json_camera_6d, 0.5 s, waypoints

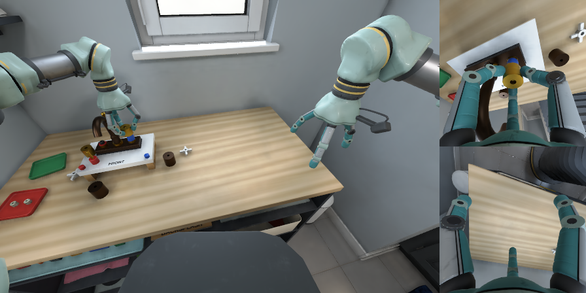R 277 -7 454, 0 73 69, -100 1 -1, 142, tips 0 -82 147, 71 41 147, -71 41 147. L -349 -67 594, -1 76 65, 93 -23 29, 30, tips 0 23 146, 20 -11 145, -20 -11 146. Base. Camera 510, 0 -72 -69
{"right": {"position": [0.277, -0.007, 0.454], "rotation": [0.011, 0.688, -0.726, -1.000, 0.007, -0.009], "gripper": 0.142, "thumb": [0.000, -0.082, 0.147], "index": [0.071, 0.041, 0.147], "middle": [-0.071, 0.041, 0.147]}, "left": {"position": [-0.349, -0.067, 0.594], "rotation": [-0.371, -0.603, 0.706, 0.928, -0.232, 0.290], "gripper": 0.030, "thumb": [0.000, 0.023, 0.146], "index": [0.020, -0.011, 0.145], "middle": [-0.020, -0.011, 0.146]}, "base": [0.000, 0.000, 0.000]}

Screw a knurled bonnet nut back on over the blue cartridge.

{"right": {"position": [0.277, -0.007, 0.454], "rotation": [0.011, 0.687, -0.726, -1.000, 0.008, -0.008], "gripper": 0.142, "thumb": [0.000, -0.082, 0.147], "index": [0.071, 0.041, 0.147], "middle": [-0.071, 0.041, 0.147]}, "left": {"position": [-0.347, -0.068, 0.595], "rotation": [-0.371, -0.602, 0.707, 0.928, -0.230, 0.291], "gripper": 0.015, "thumb": [0.000, 0.012, 0.141], "index": [0.007, -0.003, 0.138], "middle": [-0.008, -0.001, 0.139]}, "base": [0.000, 0.000, 0.000]}
